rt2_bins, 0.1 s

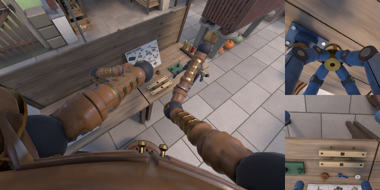R 718 -269 331, 0 0 -100, 0 100 0, 195, tips 0 -110 179, 109 0 179, 0 109 179, -109 0 179. L 569 420 163, 1 0 -100, 88 48 1, 24, tips 0 21 178, 22 1 178, 1 -22 178, -22 -1 178. Base. Camera 105 11 1057, 48 8 -87, 16 -99 0

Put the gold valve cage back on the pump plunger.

0 128 128 128 128 128 128 0 128 128 128 128 128 128 128 128 128 128 128 128 115 130 138 127 128 148 243 128 128 128 128 127 128 128 128 128 128 129 128 128 128 128
